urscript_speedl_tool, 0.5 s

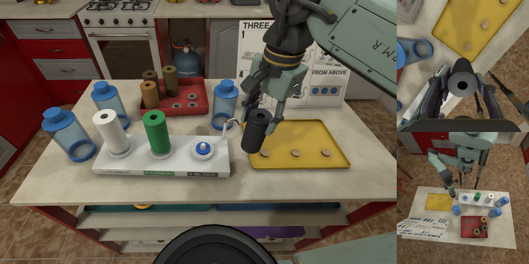R 145 303 310, 1 100 1, 60 1 -80, 52. Base. Head 13 48. Camera 472, 0 74 67, 100 0 0

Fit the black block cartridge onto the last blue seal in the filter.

speedl(in_tool([-0.164, -0.121, -0.041, 0.00, 0.00, 0.00]), a=5)
rq_move(165)
set_base([0.000, 0.000, 0.000])
set_head([0.00, 0.00])
